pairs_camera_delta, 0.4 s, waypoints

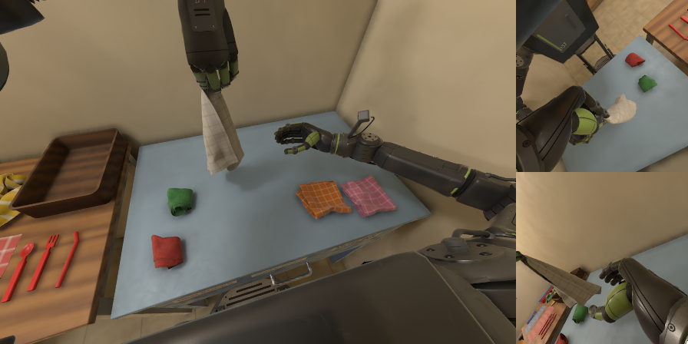R 75 -87 523, -94 34 -6, -31 -75 59, 57, tips 15 11 124, 21 83 125, 4 83 125, -12 83 122, -27 86 109. L -99 -177 354, -12 19 98, -20 -97 16, 0, tips 11 -47 123, 22 -48 125, 2 -52 128, -13 -47 122, -27 -49 109. Base. Head -15 52. Camera 1377, 0 -61 -79

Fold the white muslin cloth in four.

R: position x=-1 y=+1 z=+0 rotation rx=+0.1 ry=+0.4 rz=-0.6 grip=+1 thumb thumb_x=+0 thumb_y=+0 thumb_z=+0 index index_x=+0 index_y=+1 index_z=+0 middle middle_x=+0 middle_y=+0 middle_z=+0 ring ring_x=+0 ring_y=+0 ring_z=+0 | L: position x=+0 y=+0 z=+0 rotation rx=+0.0 ry=+0.0 rz=+0.1 thumb thumb_x=+11 thumb_y=-39 thumb_z=-25 index index_x=-4 index_y=+25 index_z=-14 middle middle_x=+3 middle_y=+18 middle_z=-10 ring ring_x=+0 ring_y=+0 ring_z=+0 little little_x=+0 little_y=+0 little_z=+0 | base forward=+0 left=+0 turn_left=+0.0 | head pan=-0.1 tilt=+0.0
